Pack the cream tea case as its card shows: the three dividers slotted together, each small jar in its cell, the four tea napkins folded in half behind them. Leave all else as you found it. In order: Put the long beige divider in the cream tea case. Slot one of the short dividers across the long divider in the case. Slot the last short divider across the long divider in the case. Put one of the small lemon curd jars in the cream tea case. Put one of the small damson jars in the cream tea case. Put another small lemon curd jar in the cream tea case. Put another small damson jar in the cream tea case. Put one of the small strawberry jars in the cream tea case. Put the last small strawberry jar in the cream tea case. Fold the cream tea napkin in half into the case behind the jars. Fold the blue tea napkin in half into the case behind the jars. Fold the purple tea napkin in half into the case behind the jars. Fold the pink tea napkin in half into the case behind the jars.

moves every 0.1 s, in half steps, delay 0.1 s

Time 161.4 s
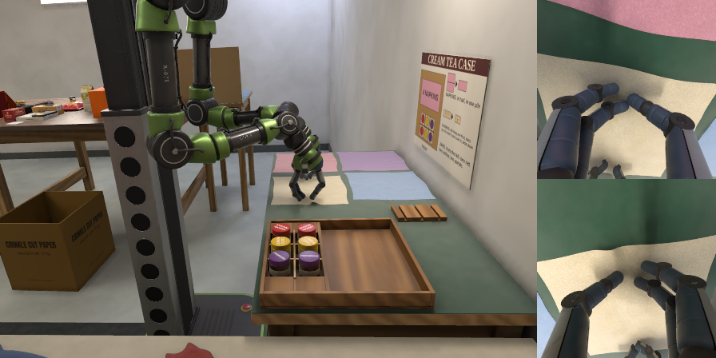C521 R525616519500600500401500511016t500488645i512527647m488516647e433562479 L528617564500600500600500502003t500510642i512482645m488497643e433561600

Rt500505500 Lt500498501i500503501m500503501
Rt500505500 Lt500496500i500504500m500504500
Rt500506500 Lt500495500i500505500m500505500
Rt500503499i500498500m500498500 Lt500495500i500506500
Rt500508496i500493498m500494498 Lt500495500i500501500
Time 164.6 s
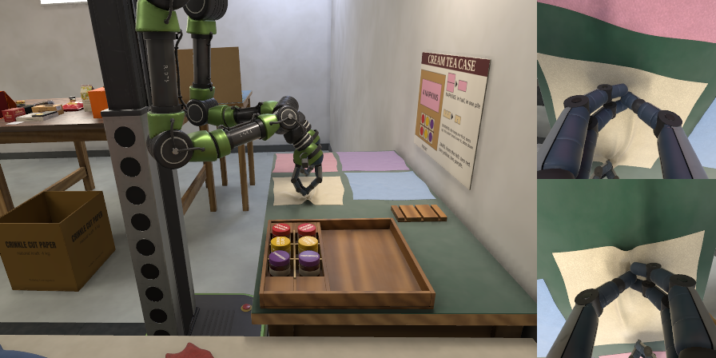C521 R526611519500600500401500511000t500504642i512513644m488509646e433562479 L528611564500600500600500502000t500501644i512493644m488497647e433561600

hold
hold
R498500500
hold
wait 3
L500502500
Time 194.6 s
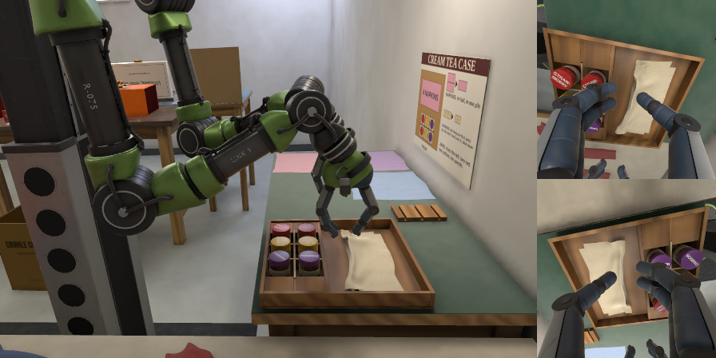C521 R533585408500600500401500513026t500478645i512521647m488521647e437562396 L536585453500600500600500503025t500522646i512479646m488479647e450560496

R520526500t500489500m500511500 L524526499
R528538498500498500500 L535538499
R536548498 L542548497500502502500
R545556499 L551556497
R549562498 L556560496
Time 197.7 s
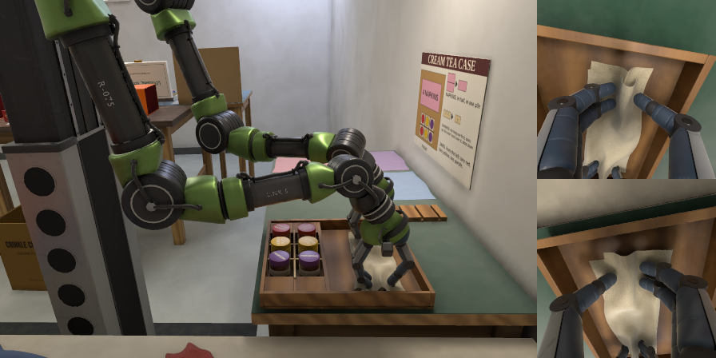C521 R552615407500600500401500512022t500482642i512522645m488521645e449560397 L558616451498600500600502502015t500514641i512481644m488482644e465556490

Rt500503500i500496500m500496500 Lt500502502i500501501m500502501
Rt500497504i500500502m500500502 Lt500504503i500498502m500499502
Rt500495504i500502502m500502502 Lt500504503m500498502
Rt500496503m500502502 Lt500503502i500498502
hold
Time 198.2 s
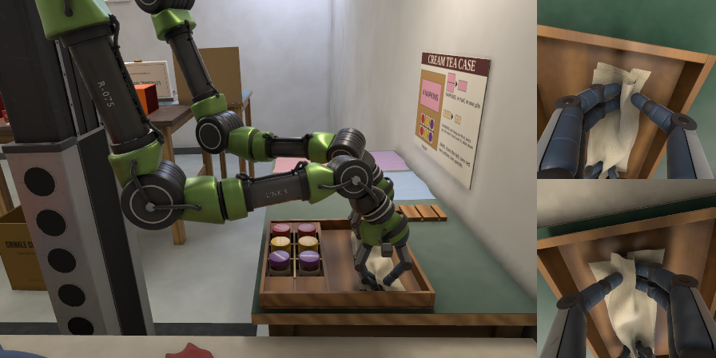C521 R552615407500600500401500512012t500486643i512515644m488515645e448560397 L558615451498600500600502502013t500514643i512484645m488485645e464556490

Rt500498501i500502501 Lt500503501i500498501
Lm500499501
Ri500502501m500502501 Li500498501
Rt500498501 Lt500502501
Ri500503501 Li500498501
Rm500502501 Lt500502501m500498501
hold
Ri500502501m500502501
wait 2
Rt500501500i500500501m500501501 Lt500500501i500499500m500500501
R500506500t500507497i500495499m500496499 L500506500t500494498i500504499m500505498
Rt500515494i500489497m500490497 Lt500486494i500511496m500511496
R502504502t500519491i500485495m500485494 L502506502t500481491i500515495m500516494
Rt500515493i500488495m500487495 Li500513495
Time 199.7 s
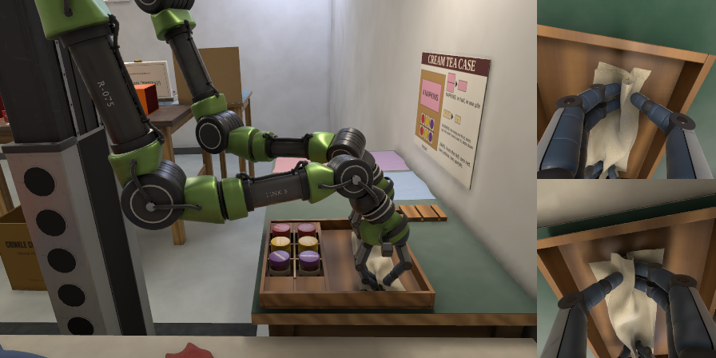C521 R552615407500600500401500512006t500490642i512513645m488512645e449560397 L558615451498600500600502502006t500511643i512487644m488488645e465556490

R502502502t500511495i500490496m500489496 L502502502t500490496m500510497
R500502500i500491497 Lt500490496i500509497
hold
Rt500511495i500491497m500489496 Lt500489495i500510497m500510496
Ri500490496 Lm500511496
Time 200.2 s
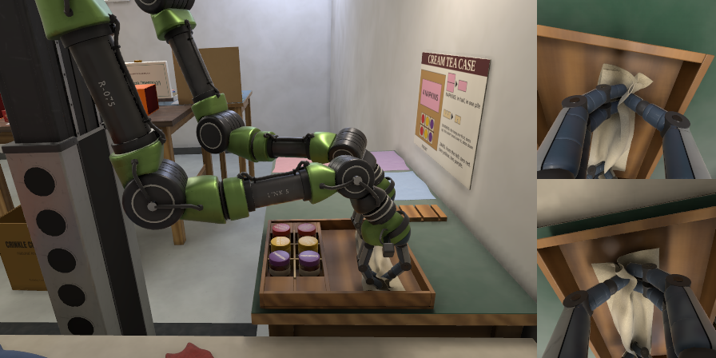C521 R552615407500600500401500511000t500495641i512508644m488508644e449560397 L558615451498600500600502502000t500505641i512492644m488493644e465556490

Rm500488495
Rt500512494 Lt500488494i500511495
Lm500511495
R498498500 L498500500
R498490500 L496492501
R496480501 L496482501
R494472501i500489496 L494470501m500512495
R492466502m500488495 L492464500
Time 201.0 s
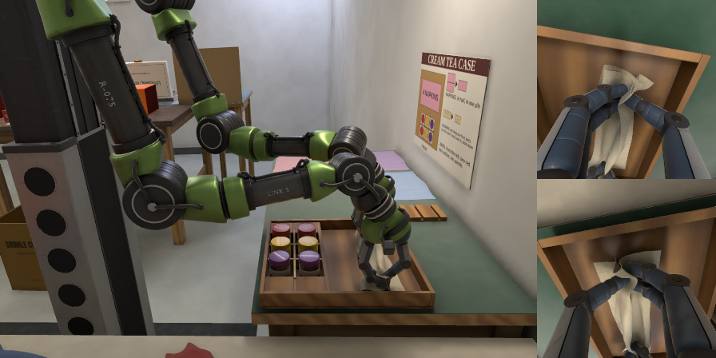C521 R553614407500600500401500512000t500496641i512508644m488508644e449560397 L558614451498600500600502502000t500504641i512493644m488493644e465556490

R490462502 L490462500t500488494
R490462500t500512494 L488462501
R488462501t500513494m500488495 L486460501
R484460501 L480458502i500511496
R476454501i500489495 L470454504
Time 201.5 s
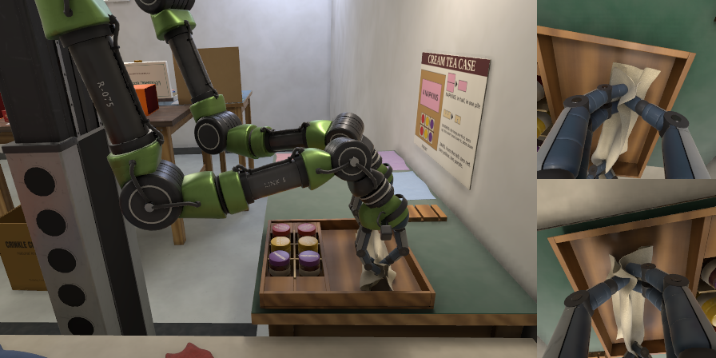C521 R551606407500600500401500511000t500496641i512507644m488508645e448560397 L556606451498600500600502502000t500504641i512493644m488493645e463557491

R470450502m500487494 L464450504500498498500
R465448501t500513493i500488495 L458448505i500511495
R464448502 L458450503t500487493
R464450502498502502500 L458450503
R467456501 L464458502500500500500
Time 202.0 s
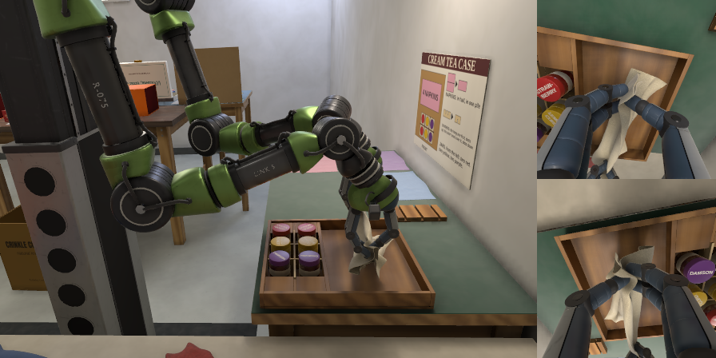C521 R544595407501600500401501512000t500496642i512507645m488508645e444561397 L549595452499600500600501503000t500504641i512494644m488493645e458558493

R474466501 L470466502
R482476502 L480478502
R490488500500500500500 L488488502502500500500
hold
hold
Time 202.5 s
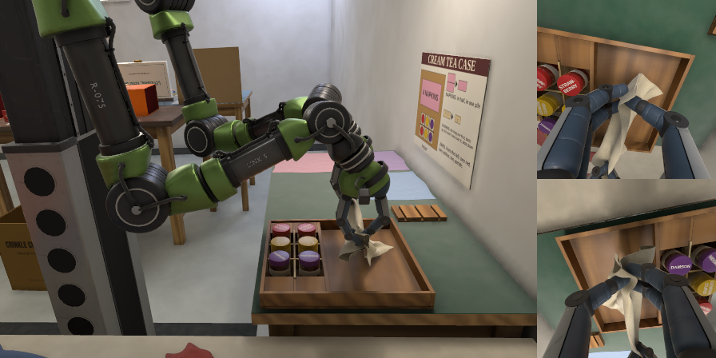C521 R541590407500600500401500512000t500496642i512507645m488508645e442561397 L545590452499600500600501503000t500504641i512494644m488493645e456559493

R498500500 Lm500512494
hold
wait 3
R498500502
hold
hold
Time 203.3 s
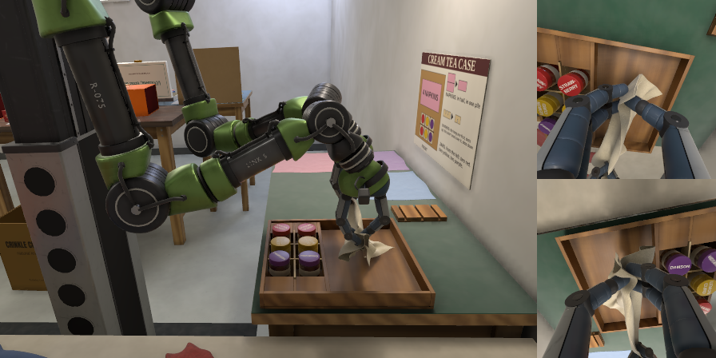C521 R541590407500600500401500512000t500496642i512507645m488508645e442561397 L545590452499600500600501503000t500504641i512494644m488493645e456559493

hold
hold
hold
hold
hold
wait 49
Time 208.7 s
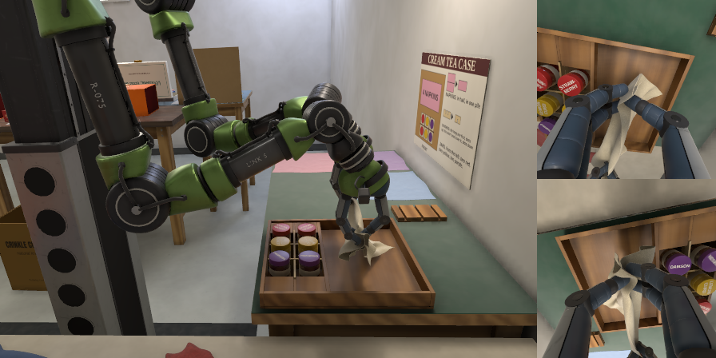C521 R541590407500600500401500512000t500496642i512507645m488508645e442561397 L545590452499600500600501503000t500504641i512494644m488493645e456559493

hold
hold
hold
hold
hold
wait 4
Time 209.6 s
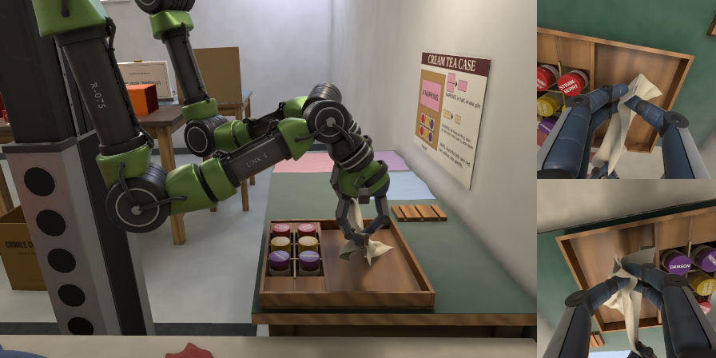C521 R541590407500600500401500512000t500496642i512507645m488508645e442561397 L545590452499600500600501503000t500504641i512494644m488493645e456559493

hold
hold
hold
hold
hold
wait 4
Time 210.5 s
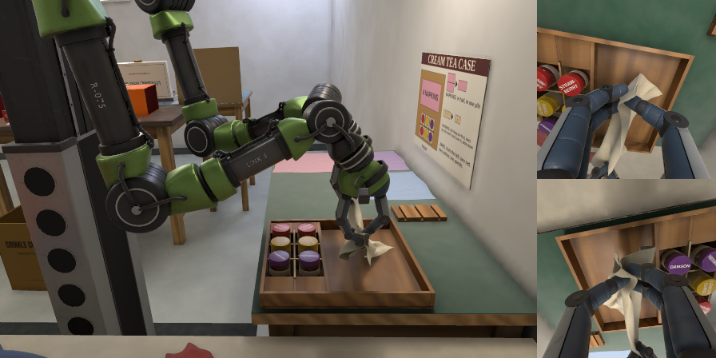C521 R541590407500600500401500512000t500496642i512507645m488508645e442561397 L545590452499600500600501503000t500504641i512494644m488493645e456559493

hold
hold
hold
hold
hold
hold
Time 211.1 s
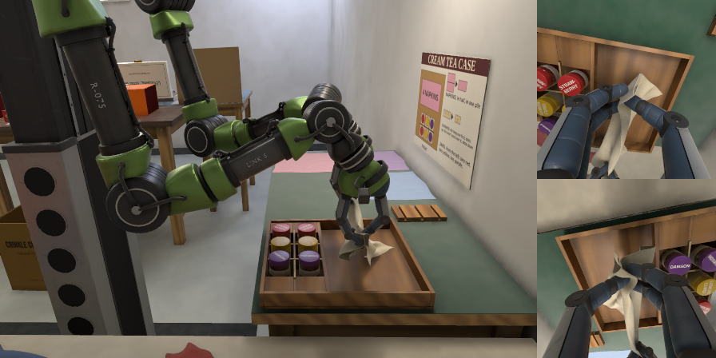C521 R541590407500600500401500512000t500496642i512507645m488508645e442561397 L545590452499600500600501503000t500504641i512494644m488493645e456559493

hold
hold
hold
hold
hold
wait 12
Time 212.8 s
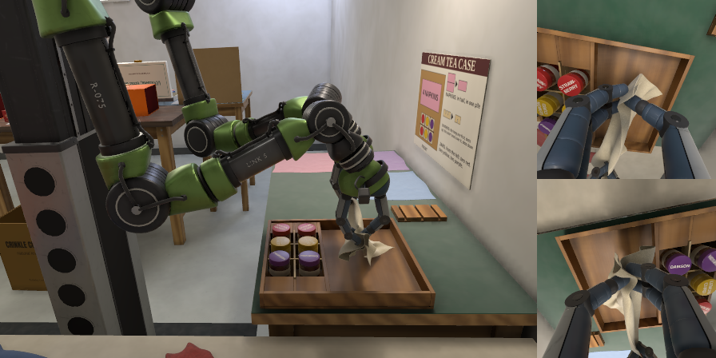C521 R541590407500600500401500512000t500496642i512507645m488508645e442561397 L545590452499600500600501503000t500504641i512494644m488493645e456559493

hold
hold
hold
hold
hold
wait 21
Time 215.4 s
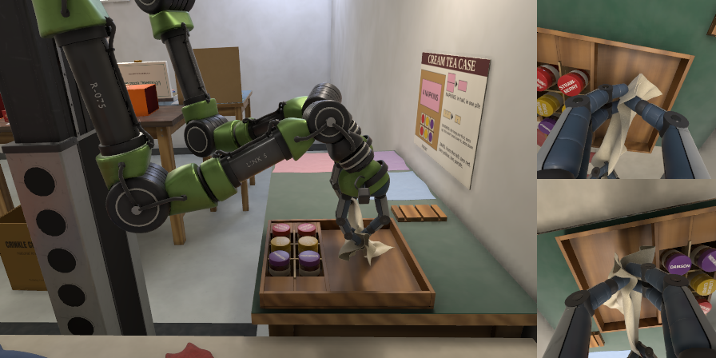C521 R541590407500600500401500512000t500496642i512507645m488508645e442561397 L545590452499600500600501503000t500504641i512494644m488493645e456559493

hold
hold
hold
hold
hold
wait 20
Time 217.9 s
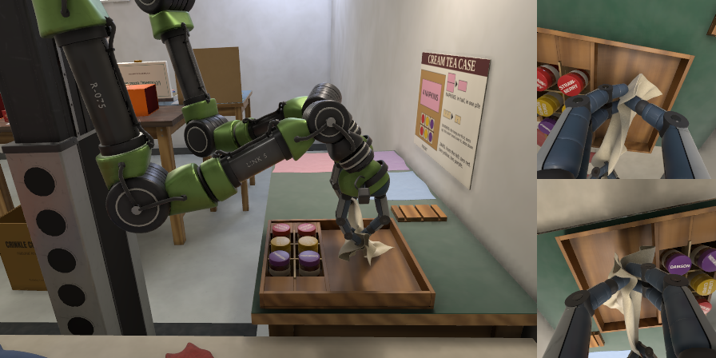C521 R541590407500600500401500512000t500496642i512507645m488508645e442561397 L545590452499600500600501503000t500504641i512494644m488493645e456559493

hold
hold
hold
hold
hold
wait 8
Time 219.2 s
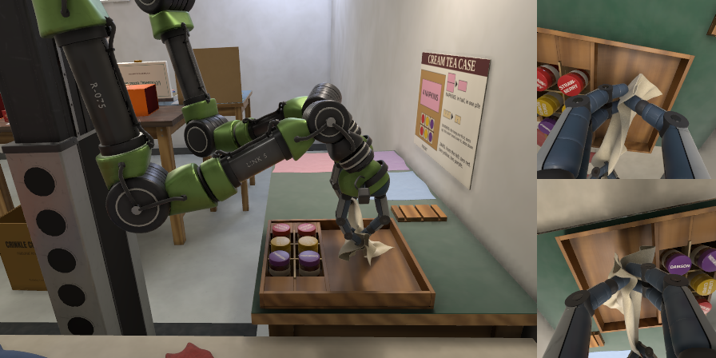C521 R541590407500600500401500512000t500496642i512507645m488508645e442561397 L545590452499600500600501503000t500504641i512494644m488493645e456559493

hold
hold
hold
hold
hold
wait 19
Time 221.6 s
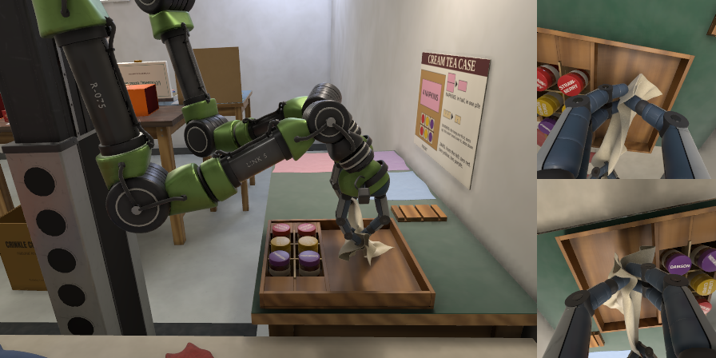C521 R541590407500600500401500512000t500496642i512507645m488508645e442561397 L545590452499600500600501503000t500504641i512494644m488493645e456559493

hold
hold
Rt500509496i500495498m500501500
Rm500510501
hold
Rm500510501
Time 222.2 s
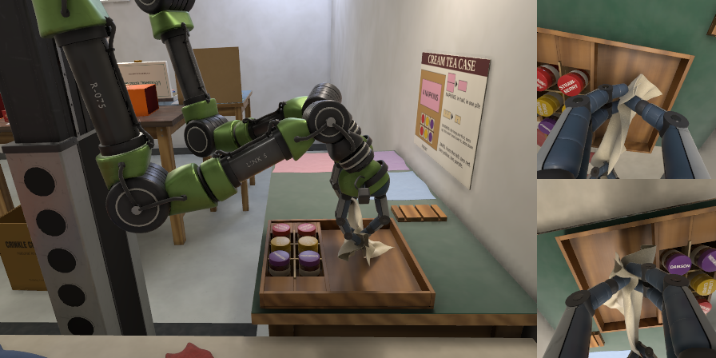C521 R541590407500600500401500512000t500497641i512508645m488511646e442561397 L545590452499600500600501503000t500504641i512494644m488493645e456559493

hold
hold
hold
hold
hold
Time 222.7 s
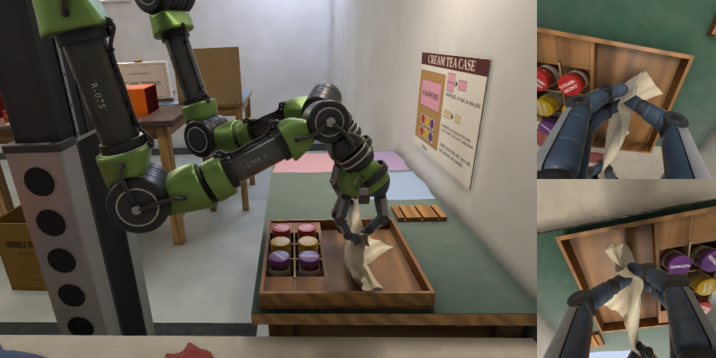C521 R541590407500600500401500512000t500499641i512509645m488521647e442561397 L545590452499600500600501503000t500504641i512494644m488493645e456559493

hold
hold
hold
hold
hold
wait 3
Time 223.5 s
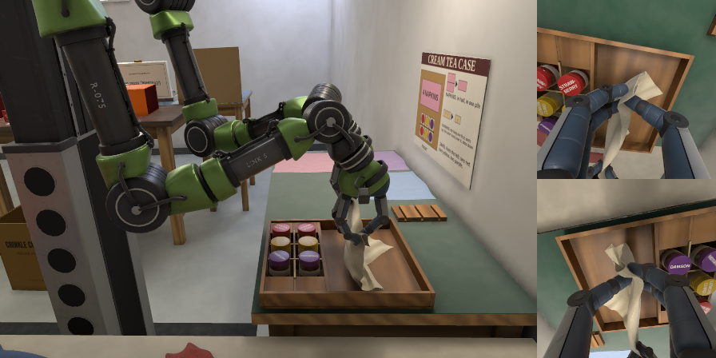C521 R541590407500600500401500512000t500499641i512509645m488521647e442561397 L545590452499600500600501503000t500504641i512494644m488493645e456559493

hold
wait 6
Rt500491505i500503502m500496500
R498500500m500495500 L498500500
R500492500i500503501m500495500 L498492500
R500482500t500496501m500495500 L500482500
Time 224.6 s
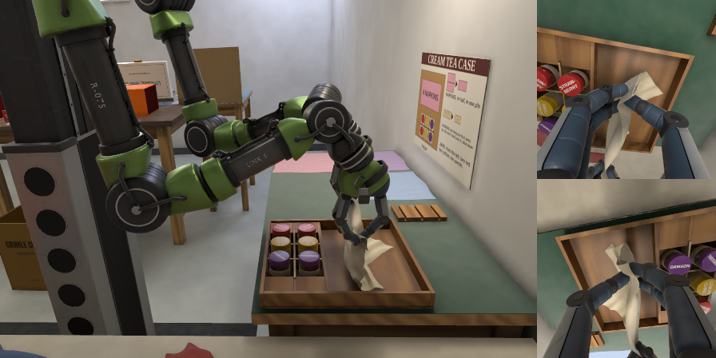C521 R541590407500600500401500512004t500493644i512510646m488519647e442561397 L545590452499600500600501503000t500504641i512494644m488493645e456559493

R502468502m500495500 L502468500
R504456501m500495500 L504456501
R506440501m500495500 L504440501
R508428500500502500500m500495500 L506430501
R510420500m500495500 L506420501500498500500
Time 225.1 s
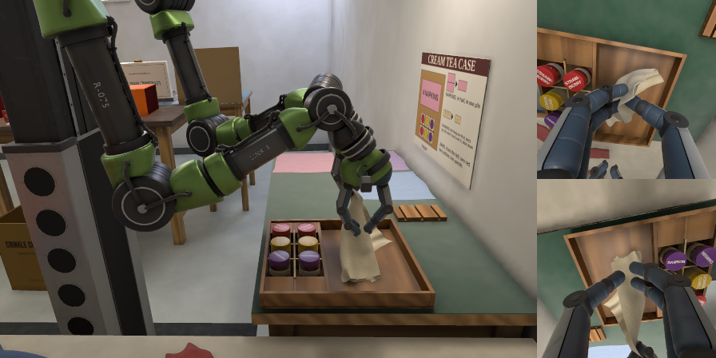C521 R542583407500600500401500512005t500489645i512512646m488512647e445561397 L546583452500600500600500502000t500504641i512494644m488493645e458558492

R512418499m500495500 L508418500
R518418500t500503499i500497499m500497499 L516418501
R527422500t500512495i500491497m500492496 L524422499
R541430500500502500500t500504500i500496500m500498500 L538430498
R555442499t500502501i500497501 L551440497
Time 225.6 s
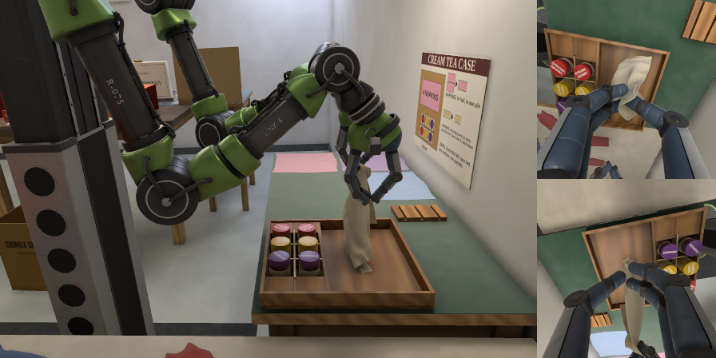C521 R545567407500600500401500513000t500493644i512509646m488505646e456559399 L548567452500600500600500503000t500504641i512494644m488493645e466555488

R567458498i500498501 L565456498
R575470498t500499500i500500501 L573470497
R581482497t500509496i500493497m500492496 L579482498
R583488497t500517491i500488494m500485493 L581488497
R581492497t500520489i500485492m500483491 L581492497
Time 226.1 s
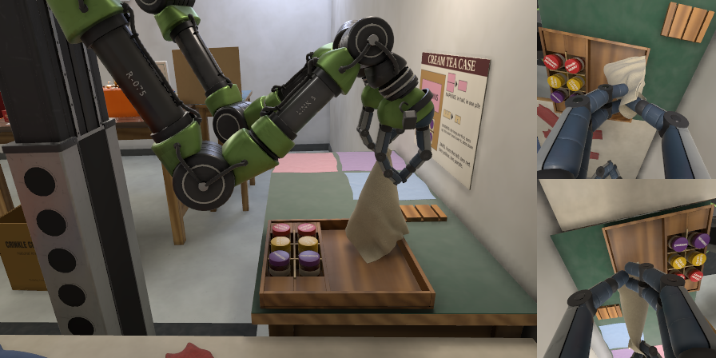C521 R559558407500600500401500514000t500495644i512506646m488504646e471553400 L561558451499600501600501503000t500504641i512494644m488493645e478549483

R579492496 L579494498
R573494497t500516490m500485492 L571494497
R563494497 L563496497
R547496498 L547496498
R533498499t500515491 L533498499
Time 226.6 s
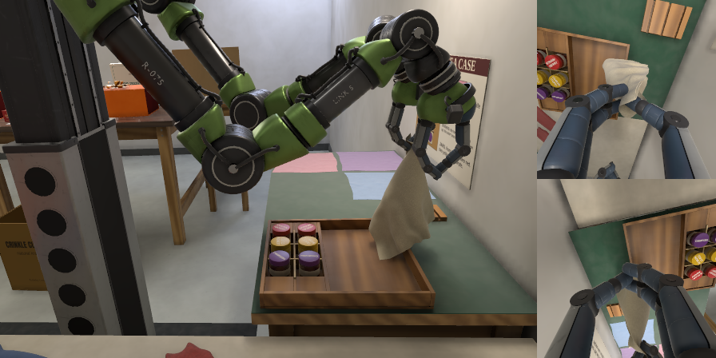C521 R574557406499600500401499514000t500500643i512503645m488502646e483546401 L577557451499600501600501503000t500504641i512494644m488493645e489541481

R518500500 L518498500
hold
hold
L498500500498500498500
hold
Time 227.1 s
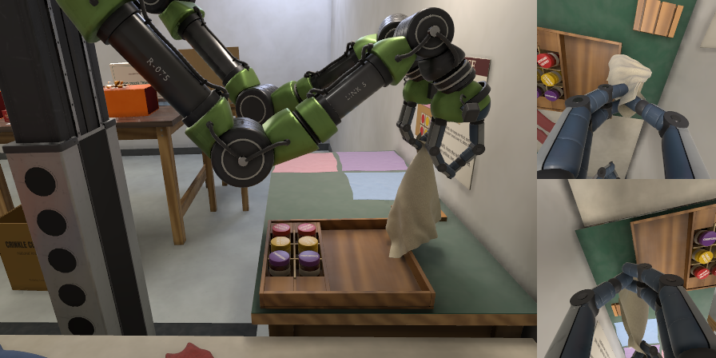C521 R579557406500600500401500514000t500500642i512503645m488502646e486544401 L582557450499600501600501503000t500504641i512494644m488493645e492539480

hold
hold
hold
hold
hold
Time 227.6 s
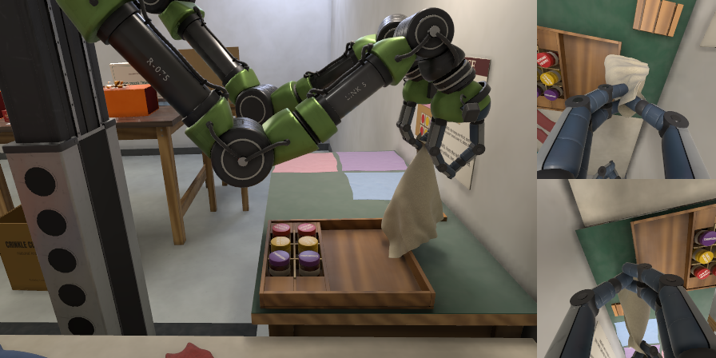C521 R579557406500600500401500514000t500500642i512503645m488502646e486544401 L582557450500600500600500503000t500504641i512494644m488493645e492539481

hold
hold
hold
hold
hold
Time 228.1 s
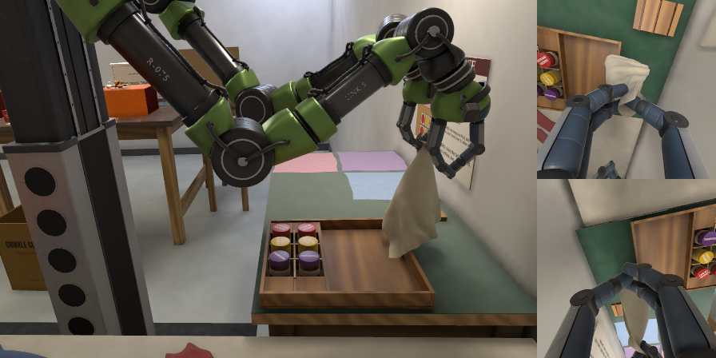C521 R579557406500600500401500514000t500500642i512503645m488502646e486544401 L582557450500600500600500503000t500504641i512494644m488493645e492539481

hold
hold
hold
hold
hold
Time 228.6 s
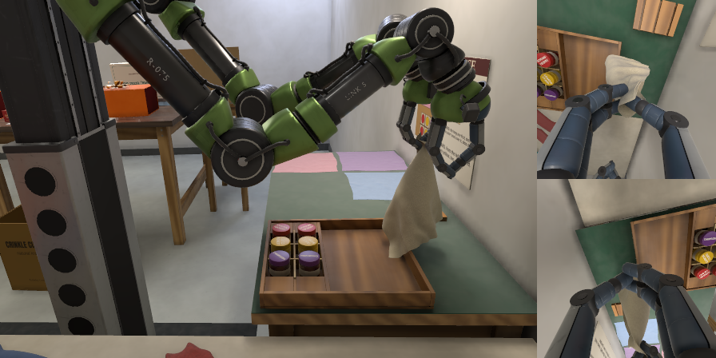C521 R579557406500600500401500514000t500500642i512503645m488502646e486544401 L582557450500600500600500503000t500504641i512494644m488493645e492539481

hold
hold
hold
hold
hold
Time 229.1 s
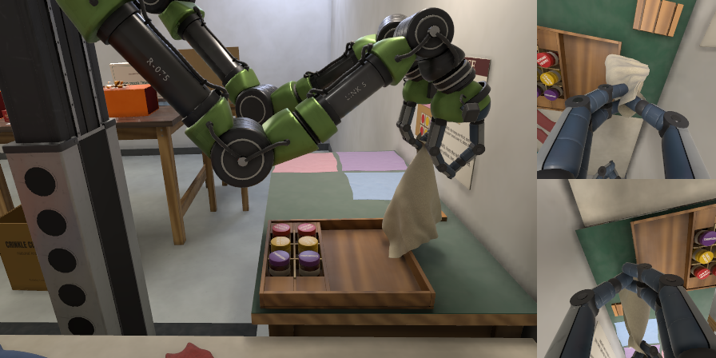C521 R579557406500600500401500514000t500500642i512503645m488502646e486544401 L582557450500600500600500503000t500504641i512494644m488493645e492539481

hold
hold
hold
hold
hold
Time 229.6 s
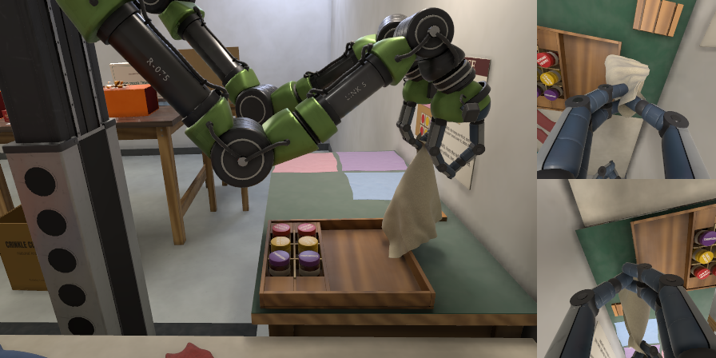C521 R579557406500600500401500514000t500500642i512503645m488502646e486544401 L582557450500600500600500503000t500504641i512494644m488493645e492539481

hold
hold
hold
hold
hold
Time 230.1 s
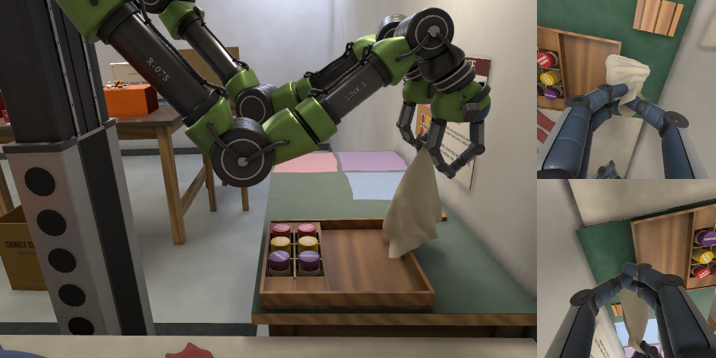C521 R579557406500600500401500514000t500500642i512503645m488502646e486544401 L582557450500600500600500503000t500504641i512494644m488493645e492539481

hold
hold
hold
hold
hold
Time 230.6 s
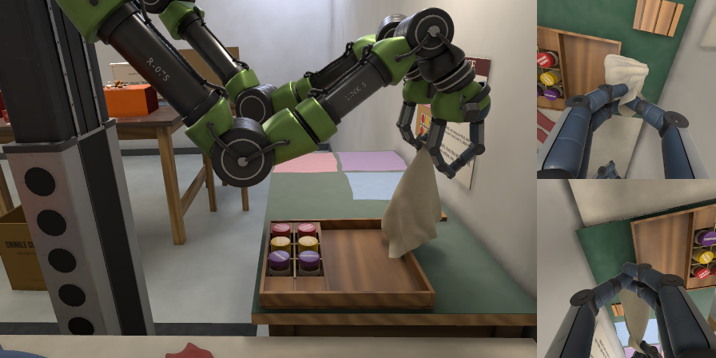C521 R579557406500600500401500514000t500500642i512503645m488502646e486544401 L582557450500600500600500503000t500504641i512494644m488493645e492539481

hold
hold
hold
hold
hold
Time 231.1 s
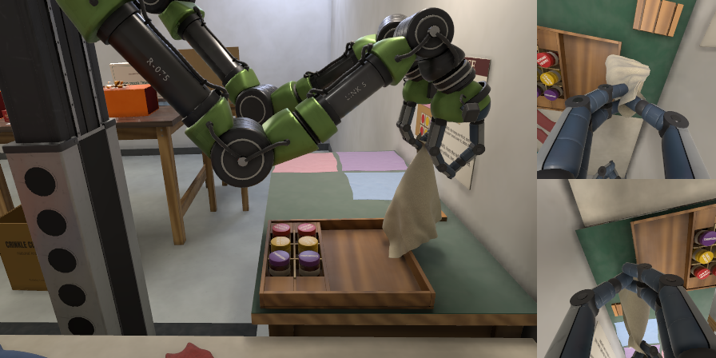C521 R579557406500600500401500514000t500500642i512503645m488502646e486544401 L582557450500600500600500503000t500504641i512494644m488493645e492539481

hold
hold
hold
hold
hold
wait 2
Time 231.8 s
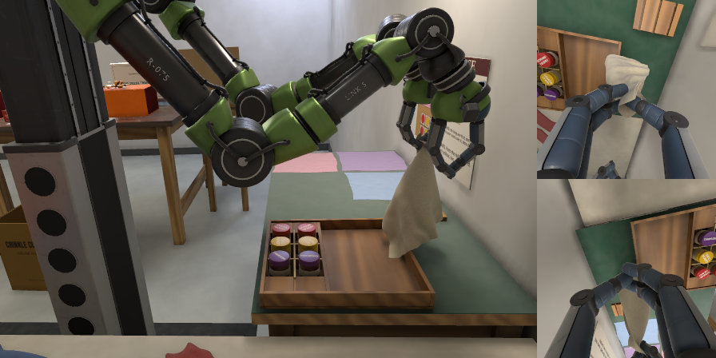C521 R579557406500600500401500514000t500500642i512503645m488502646e486544401 L582557450500600500600500503000t500504641i512494644m488493645e492539481

hold
hold
hold
hold
hold
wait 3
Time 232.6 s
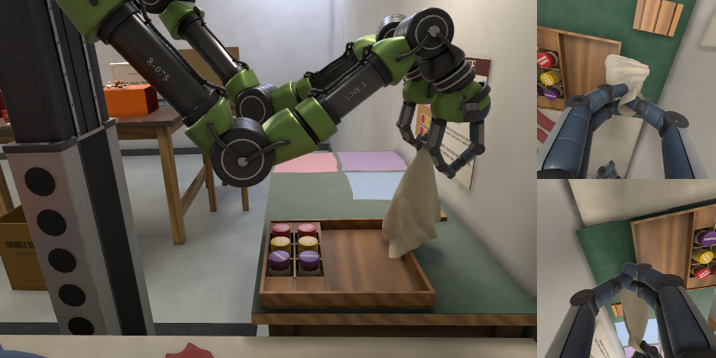C521 R579557406500600500401500514000t500500642i512503645m488502646e486544401 L582557450500600500600500503000t500504641i512494644m488493645e492539481

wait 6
R502508500t500514492i500488494m500486493
R505516497500502500500t500501498i500500499m500499498
R513530493500504500500t500481503i500517502m500515501
R516542490500506500500t500468503i500532502m500530501
R522552487500506500500t500465503
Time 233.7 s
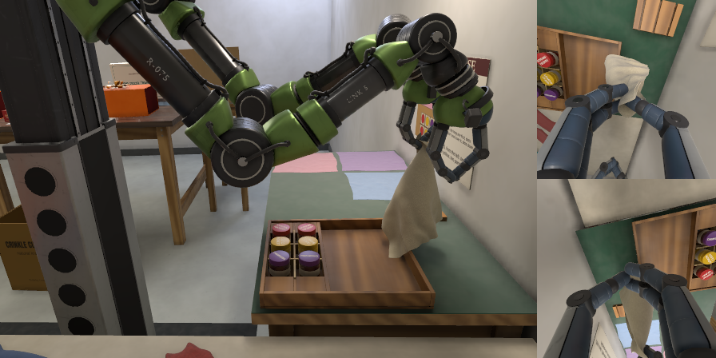C521 R581560405500600500401500516014t500484645i512517647m488514646e486544400 L582557450500600500600500503000t500504641i512494644m488493645e492539481

R523558485500508500500i500521500m500522500
R525558484500508500500m500513500
R524554487500508498500
R518544490500506498500
R513532493i500501500
